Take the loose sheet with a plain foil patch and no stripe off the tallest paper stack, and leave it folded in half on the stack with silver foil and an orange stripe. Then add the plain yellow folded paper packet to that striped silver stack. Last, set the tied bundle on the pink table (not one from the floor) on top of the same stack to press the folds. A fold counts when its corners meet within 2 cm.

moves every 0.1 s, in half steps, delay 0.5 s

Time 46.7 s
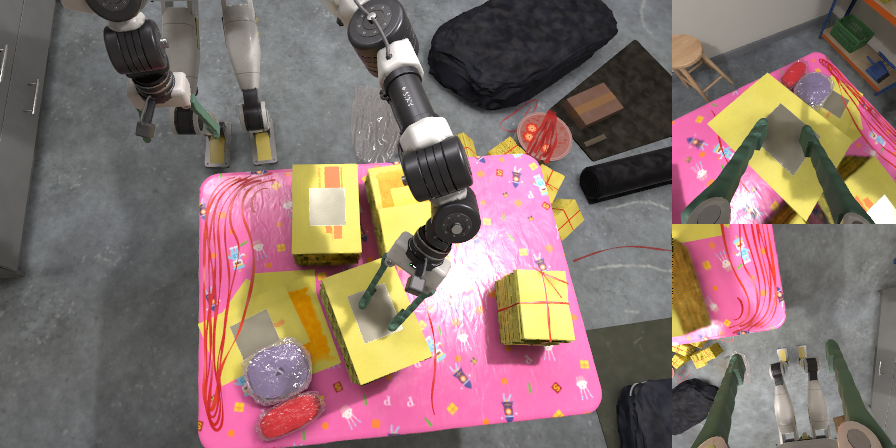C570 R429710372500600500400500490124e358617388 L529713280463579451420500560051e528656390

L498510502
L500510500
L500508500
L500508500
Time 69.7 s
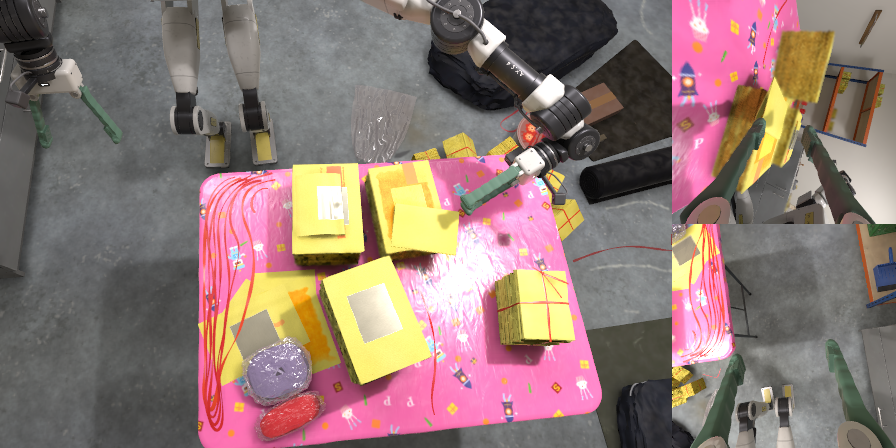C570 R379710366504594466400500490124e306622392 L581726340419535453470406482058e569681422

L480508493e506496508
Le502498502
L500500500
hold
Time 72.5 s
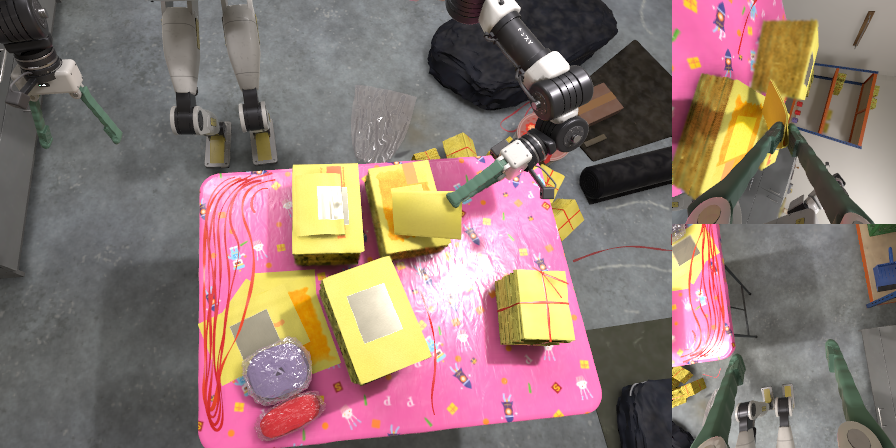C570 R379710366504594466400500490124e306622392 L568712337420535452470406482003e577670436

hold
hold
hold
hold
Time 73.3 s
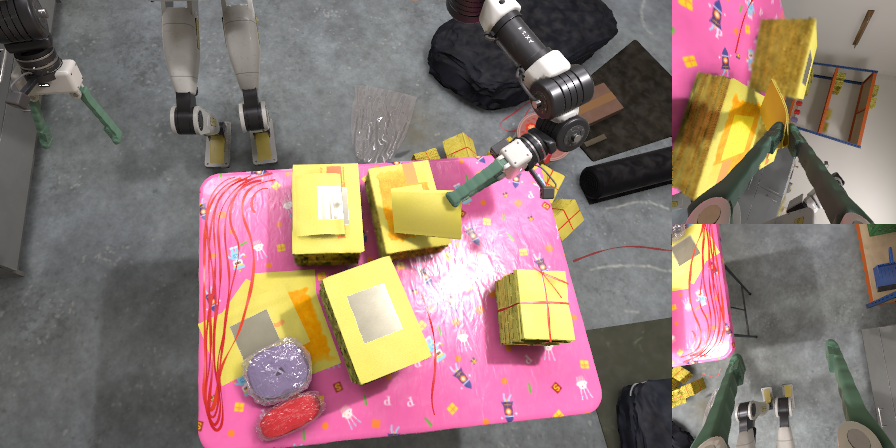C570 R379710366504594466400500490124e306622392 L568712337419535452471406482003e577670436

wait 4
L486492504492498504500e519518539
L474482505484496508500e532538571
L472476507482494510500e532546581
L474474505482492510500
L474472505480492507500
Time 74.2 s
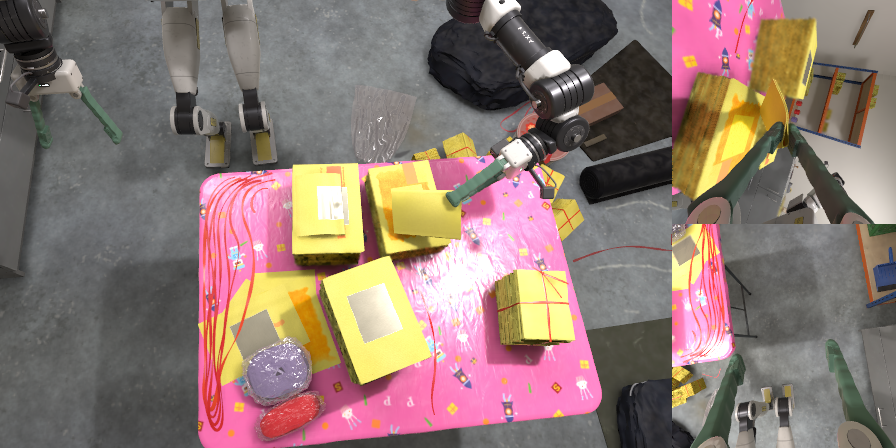C570 R379710366504594466400500490124e306622392 L568712337419535452471406482003e577670436

L468476507480494507500
L458480511482496510500e512520560
L450484513484494510500
L429492518484494508500
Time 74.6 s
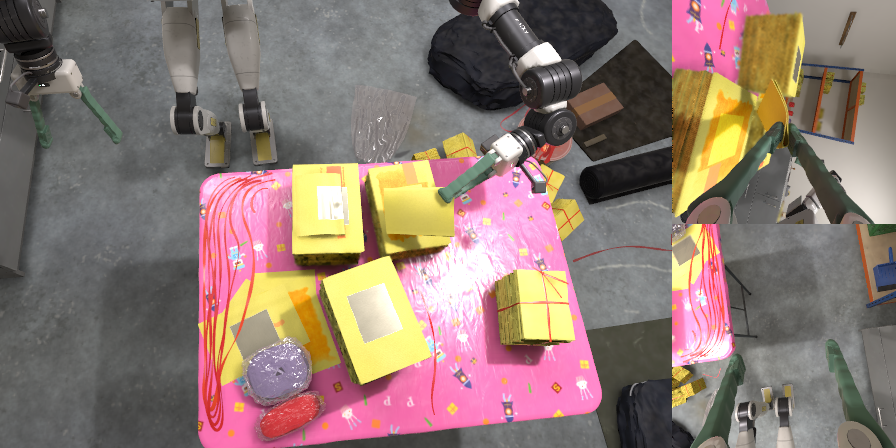C570 R379710366504594466400500490124e306622392 L562709338419526447475404491003e581676447

L407504524484496508500
L395510529486496508500
L395512529486496508500
L401512527488498508500
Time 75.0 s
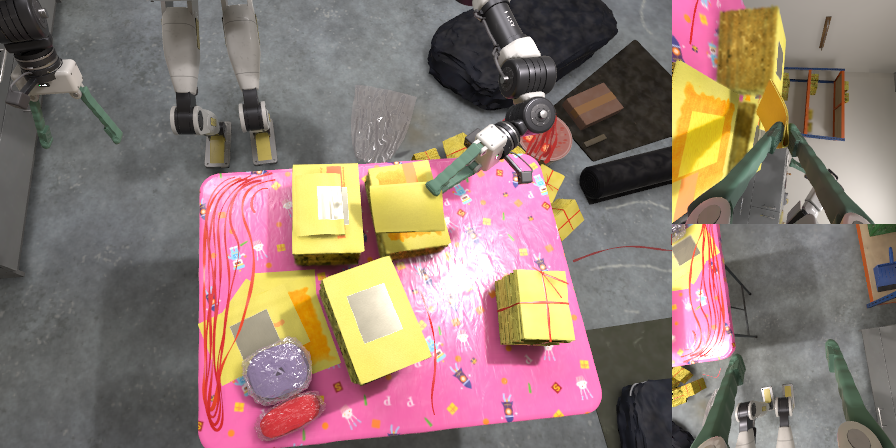C570 R379710366504594466400500490124e306622392 L553704340421514440480402503003e585682464

L409514526490498506500
L433526520496498502500
L460542517504498498500
L482550510510500496500
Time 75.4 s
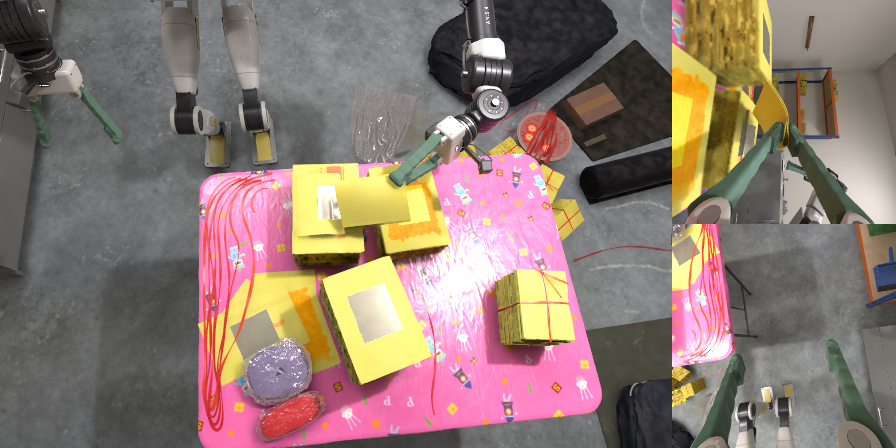C570 R379710366504594466400500490124e306622392 L535705344423505436483402512003e586682472

L496548506514500494500
L502536502514498492500
L502526502512498492500
L502518502512498494500
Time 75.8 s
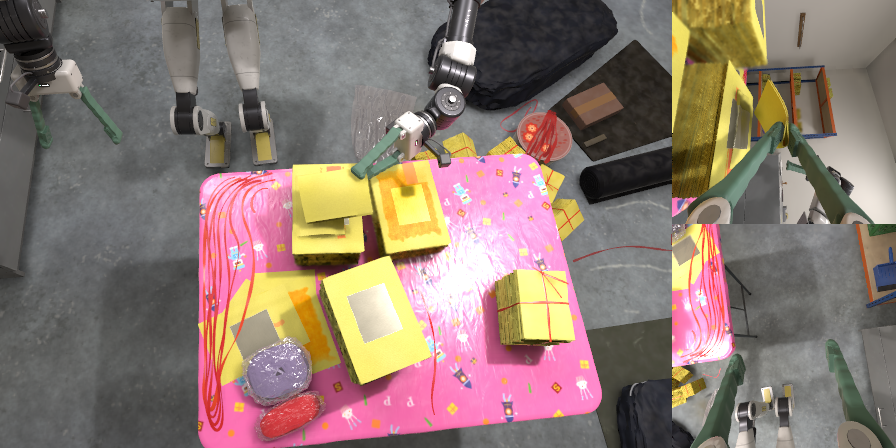C570 R379710366504594466400500490124e306622392 L517711349424501435485402516003e586683474

L502516502512498494500
L502514502512500494500
L502514502512500494500
L502514500512498494500
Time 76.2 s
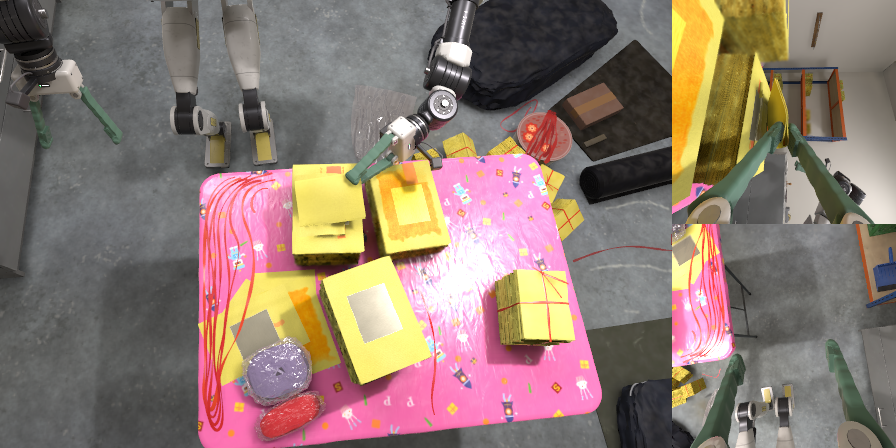C570 R379710366504594466400500490124e306622392 L517718350425509434482402507003e586683474

L502514500512498494500
L502514502512498494500
L502512502510498494500
L500508500508500496500
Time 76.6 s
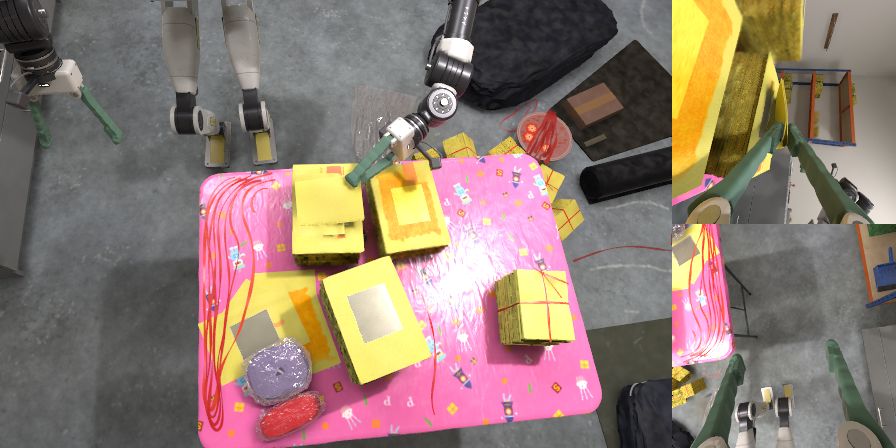C570 R379710366504594466400500490124e306622392 L517722350426518435478402498003e586682475

L500504500504500498500
hold
hold
L500498500500500500523
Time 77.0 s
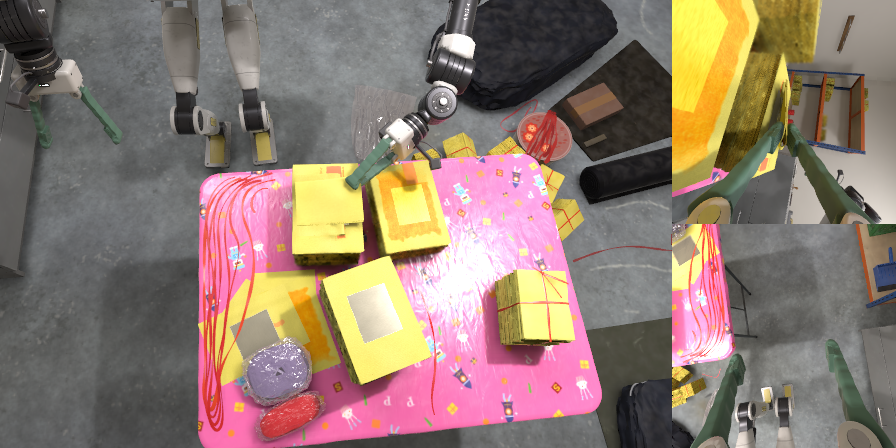C570 R379710366504594466400500490124e306622392 L518725350428527436474404489003e586681475

hold
L500500500
hold
hold
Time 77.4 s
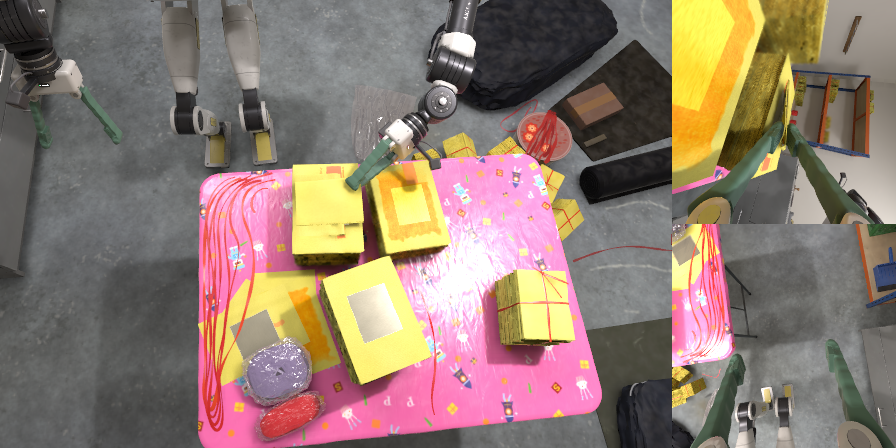C570 R379710366504594466400500490124e306622392 L518726351428528436473404487003e586682475

L500502500504500496500
L500502500508500492500
L498502500512500488500
L500500500514500486500
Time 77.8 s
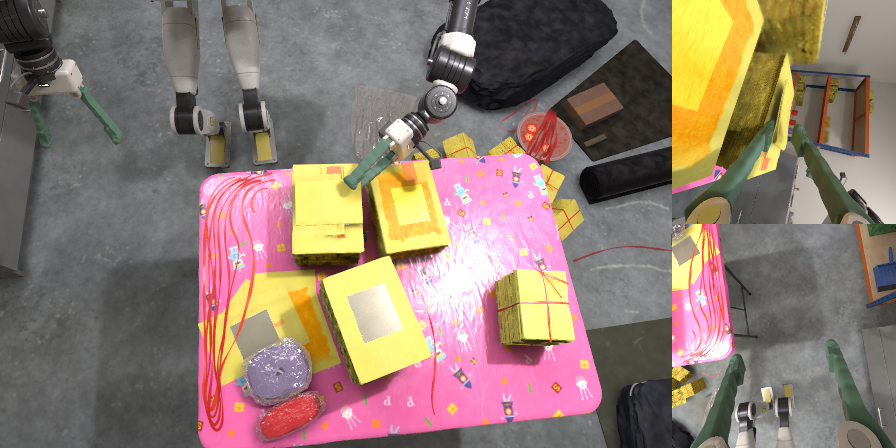C570 R379710366504594466400500490124e306622392 L518725351428528436473404487025e586681475

L500498500516500484500
L500498500516500484500
L500496500516498484500
L502498500516498484500
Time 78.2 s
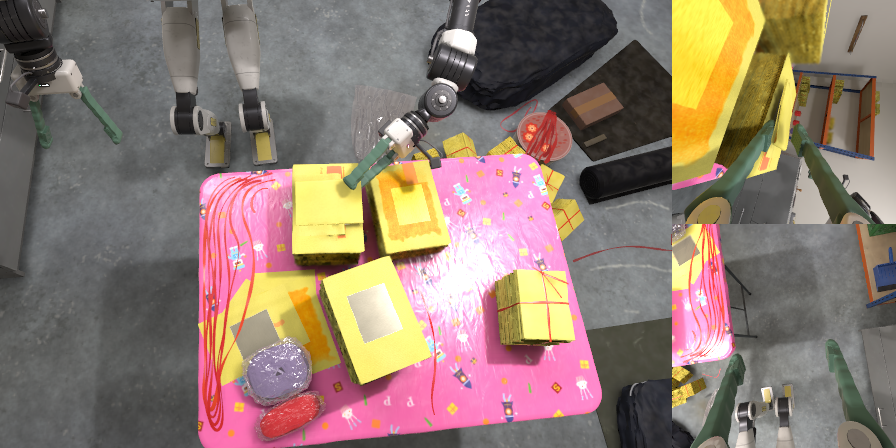C570 R379710366504594466400500490124e306622392 L517725350430533437470406484025e586681474

L500498500516500484500
L500498500516500484500
L500496500516500484500e493496456
L502496500516500484500
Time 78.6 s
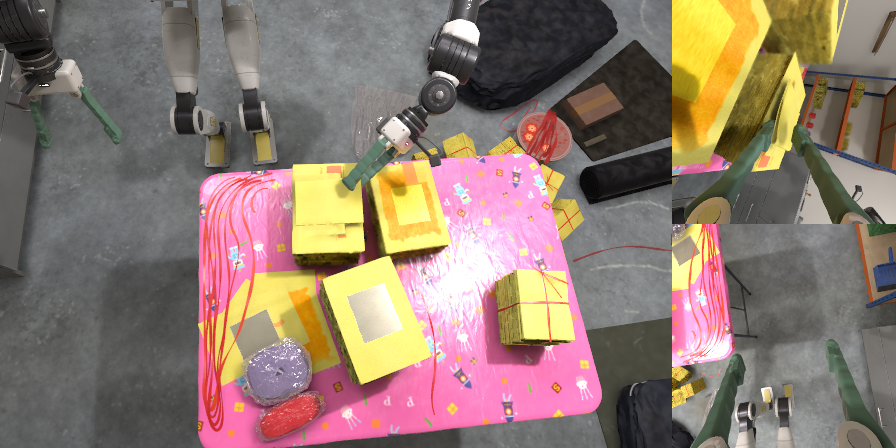C570 R379710366504594466400500490124e306622392 L517725351434547442461412473026e586681471

L502496500518500484500
L502500500518498484500
L510492508514498486500
L521482521510500488500
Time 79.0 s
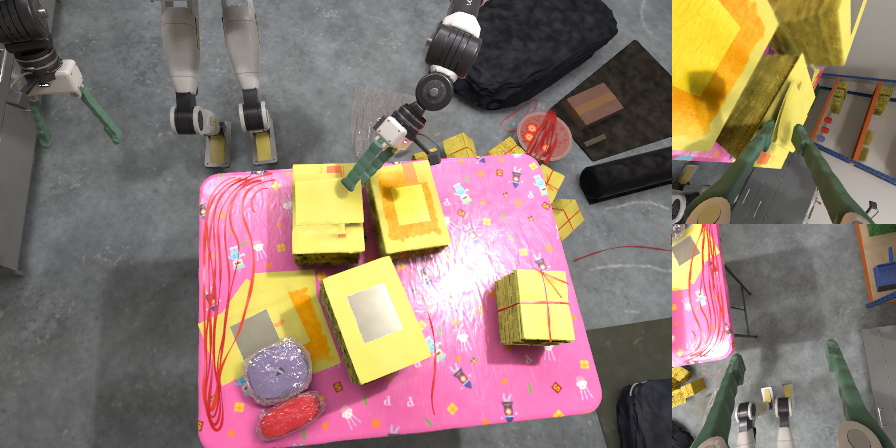C570 R379710366504594466400500490124e306622392 L518725351440561448452421463026e585682465

L529464525506500492500
L527450521
L520440517
L514438512
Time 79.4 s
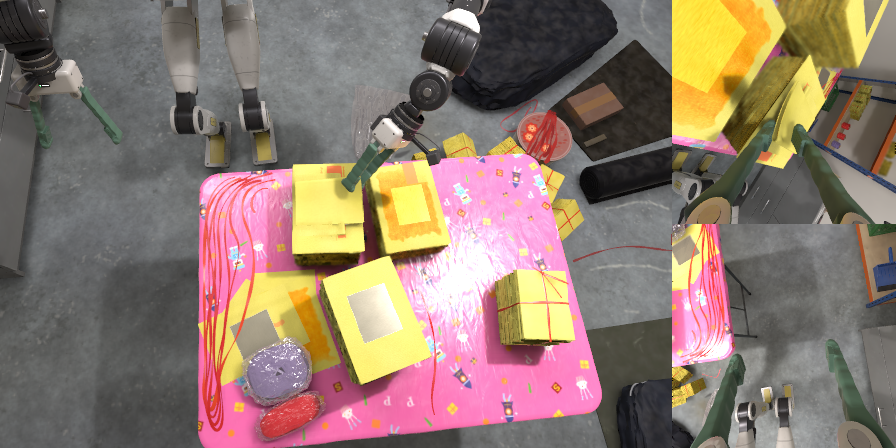C570 R379710366504594466400500490124e306622392 L519723351449574456444433452026e583680453

L508456506
hold
hold
hold
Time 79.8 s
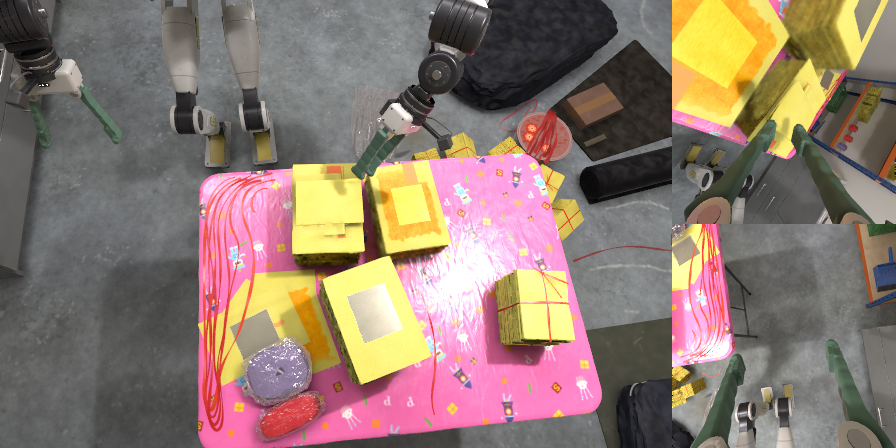C570 R379710366504594466400500490124e306622392 L524715356451577458441436451026e583678454

L524496487496504494540e500482502
L549490473490506488540e500472500
L571486462484506482540e500468502
L581486456483508478540e498470498
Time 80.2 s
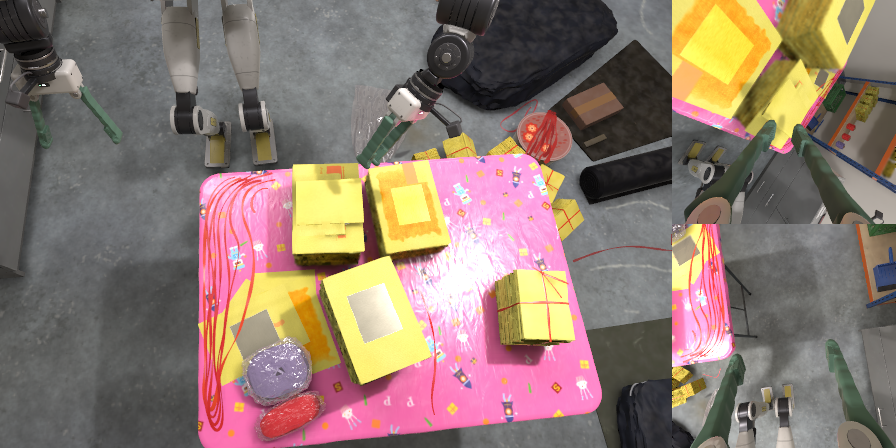C570 R379710366504594466400500490124e306622392 L525708357451577458441436451026e583675453

L589488454483508476540e496470496
L593486450481508473540
L593482448481508471540
L593486450481508471540
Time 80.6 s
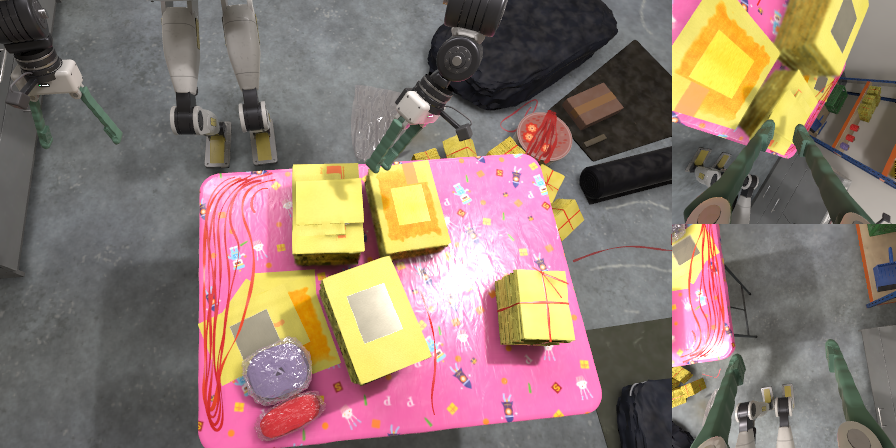C570 R379710366504594466400500490124e306622392 L532707353454578456436437455036e583672453

L593486448479508473500
L593488448479508473500
L593494446481508473500
L592502442481508471500e492492482
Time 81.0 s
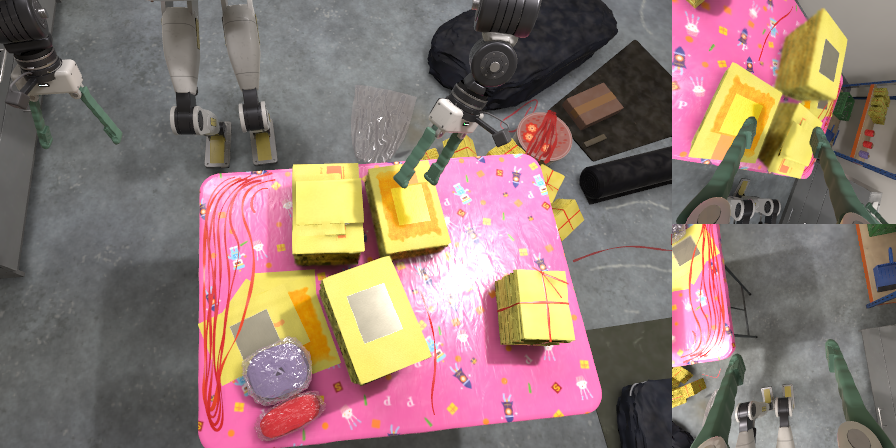C570 R379710366504594466400500490124e306622392 L554703342467578448421446469099e582666450

L588516440481508473500
L586524438479506473500
L582532436481506473500
L582534438481506473500
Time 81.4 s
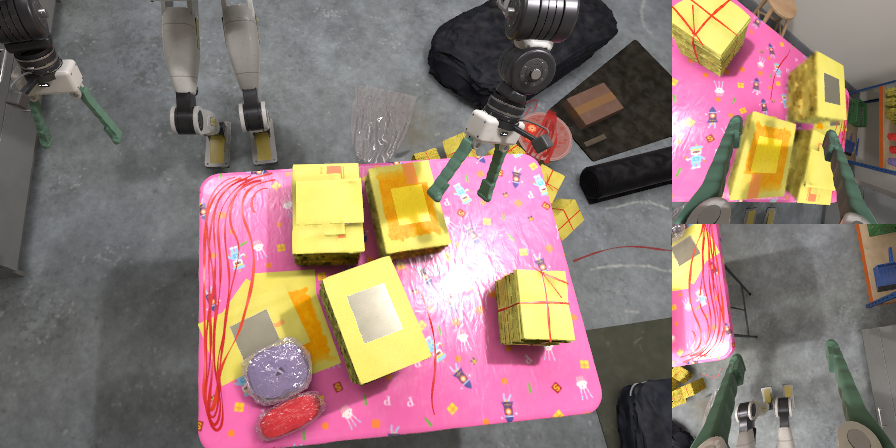C570 R379710366504594466400500490124e306622392 L571700333476576440412457481124e581665448

L580532436481508475500
L580532440481506475500
L570530444483506478500
L561526452484504482500
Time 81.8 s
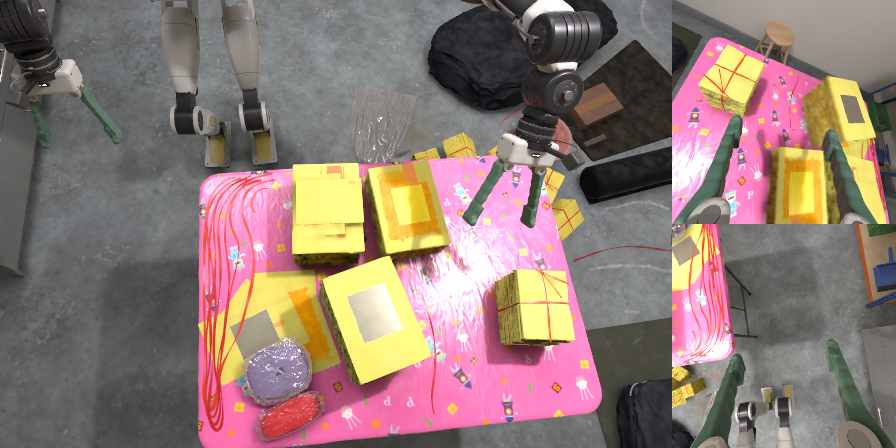C570 R379710366504594466400500490124e306622392 L590704320485571431404473492124e579664442

L549522461488504486500
L537516471490502488500
L518510482494500492500
L506506492
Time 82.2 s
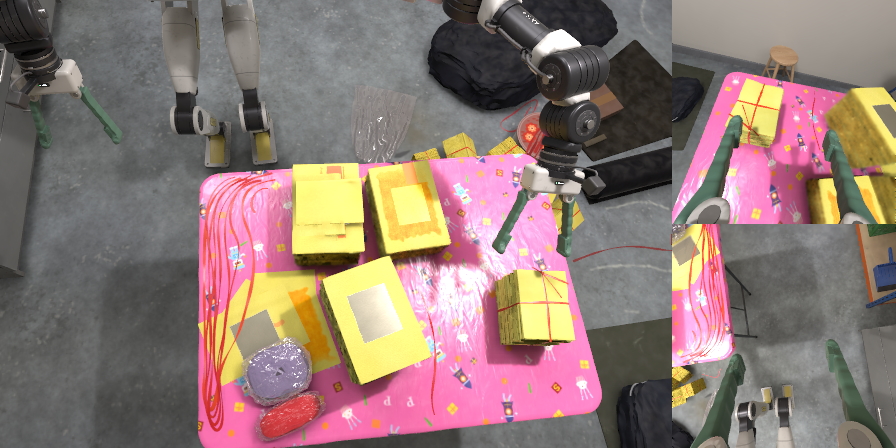C570 R379710366504594466400500490124e306622392 L609711307493563422400491502124e573667430

hold
hold
hold
R500504500e502510492 L502498500e506500508
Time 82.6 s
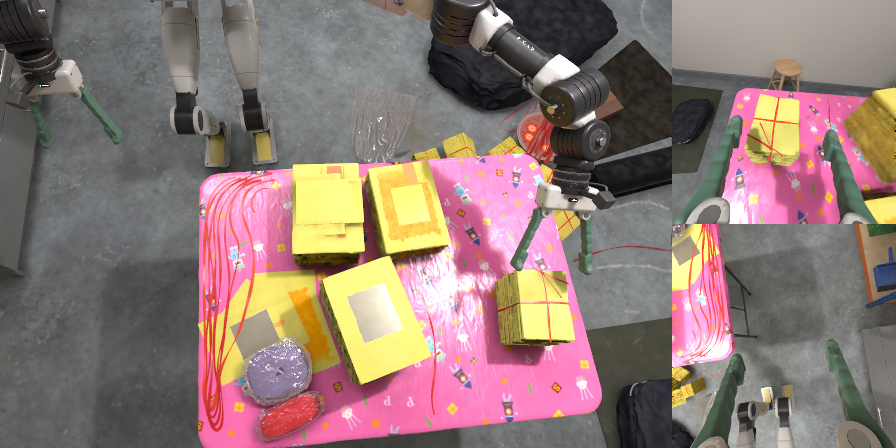C570 R379710366504594466400500490124e306622392 L616714301496558419400499504124e568669421

R500510500e502528482 Le508502508
R500516500e502534482 L500498500e506506504
R500522498e502528488 Le504512502
R500526498e502526492 Le506514502
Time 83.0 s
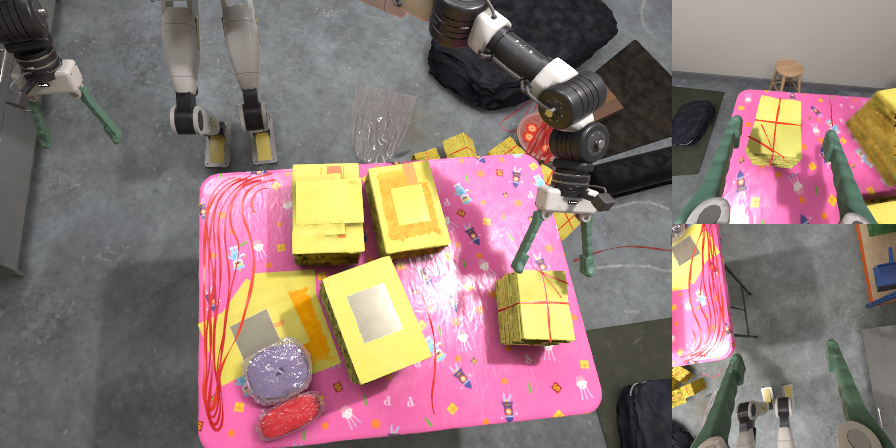C570 R379710366504594466400500490124e306622392 L617714300497558418400500504124e567669420

R500530500e502528494 L500498502e506516502
R500534500e502534492 Le506518500
R500542498502500500500e502540490 L500498500e504520498
R500552494504500500500e502548484 Le504522496
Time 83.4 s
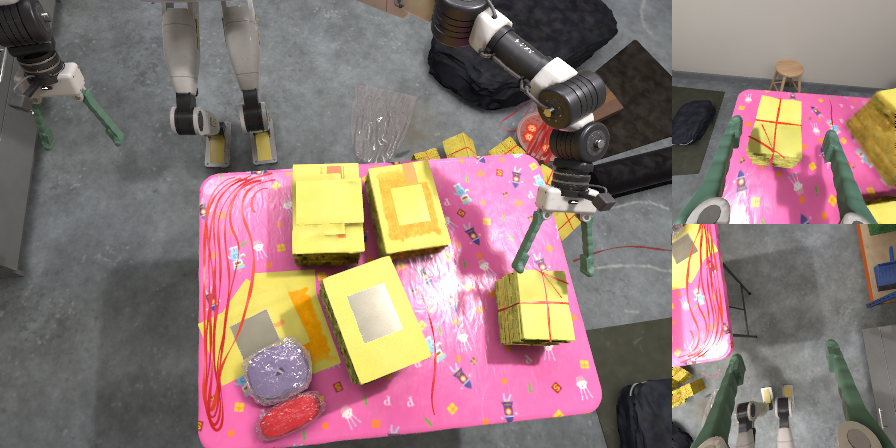C570 R379713366504594466400500490124e306627390 L617714300497558418400500504124e569670421

R500560492504500500500e503556480 Le502522496
R500562492504500500500e503560478 Le502522494
R500562492504500500500e503560478 Le500522492
R500560490504500500500e503556478 Le498520492
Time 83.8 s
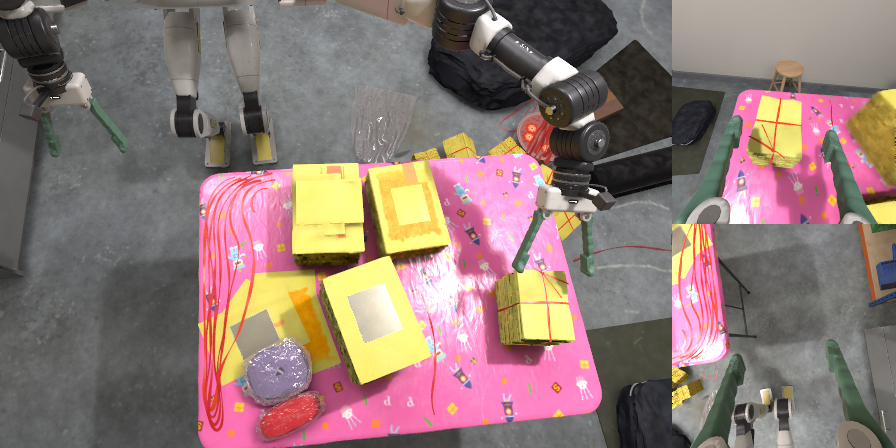C570 R379720366504594466400500490124e306634388 L617714301497558418400500504124e570673422

R500558492504500500500e503554480 L500500500e496520490
R500554492504500500500e503550480 Le494518488
R500550494504500500500e502546482 L498502500e494516488
R500542494e502540486 Le494514488
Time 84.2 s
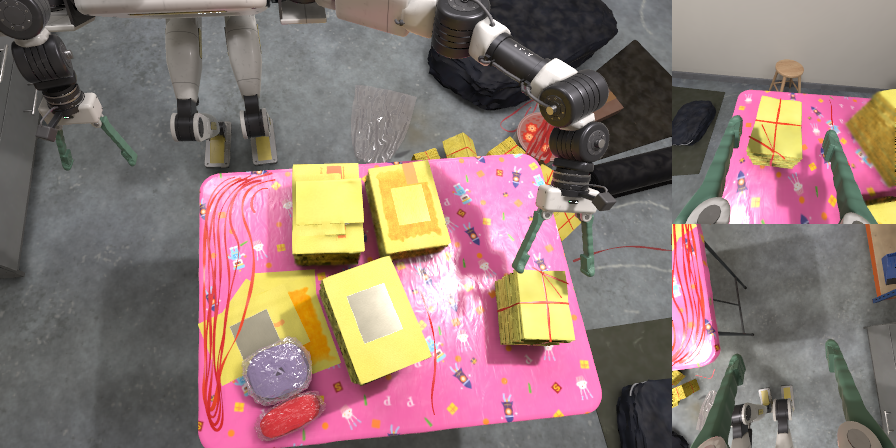C570 R379733364503595469400500490124e307645384 L617714301497558418400500504124e570678421

R500536496502500500500e502534488 L500502500e494512490
R502526496502500500500e502526492 Le494508492
R502518496e502518494 L500502500
R500512498
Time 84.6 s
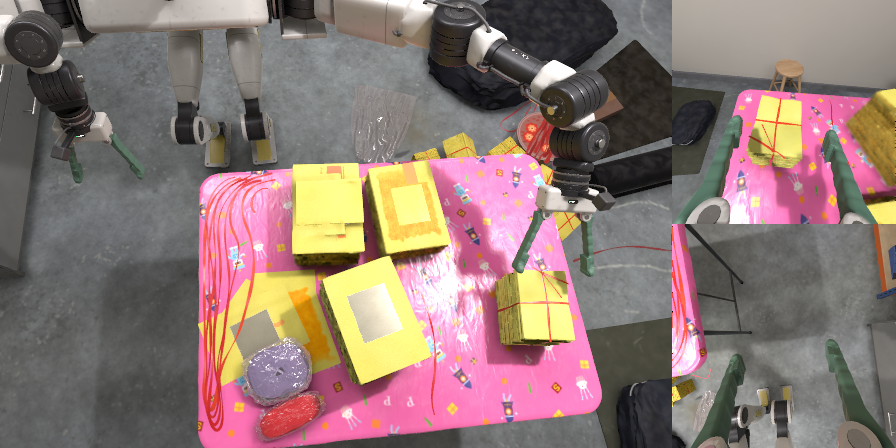C570 R379745362503596472400500490124e307657380 L617714301497558418400500504124e570682419

hold
hold
hold
L502514482
